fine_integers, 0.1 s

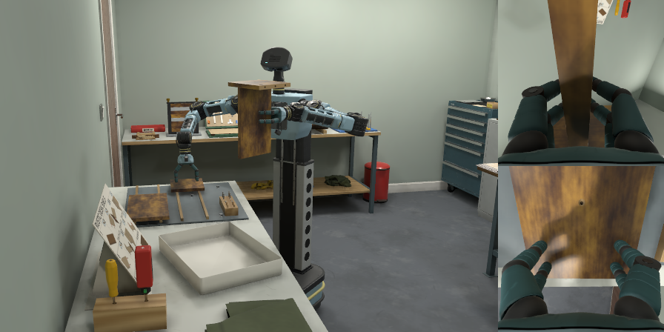R 415 -340 49, 12 13 -98, 74 -67 0, 94, tips 19 -55 131, 19 55 131, -19 54 131, -19 -55 131. L 597 274 459, 99 -17 0, 17 99 0, 8, tips 19 9 130, 19 -16 130, -19 -16 130, -19 9 130. Base. Camera 2234 1468 759, -77 -59 -24, -61 80 0
41507,-33960,4924,-27922,-12467,-2486,9382,1887,-5538,13094,1857,5464,13142,-1857,5434,13120,-1857,-5524,13118,59725,27355,45907,1344,15629,-1359,838,1871,861,12959,1857,-1597,13007,-1857,-1560,13041,-1857,918,13049,0,0,0

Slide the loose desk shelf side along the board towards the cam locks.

38933,-31780,4590,-27862,-12586,-2465,7901,1882,-5516,13099,1857,4975,13261,-1857,5285,13151,-1857,-5963,13022,59683,27306,46100,1355,15572,-1344,0,1851,-2238,10854,1857,3132,8896,-1757,3041,9339,-1857,-3481,8851,8,6,2
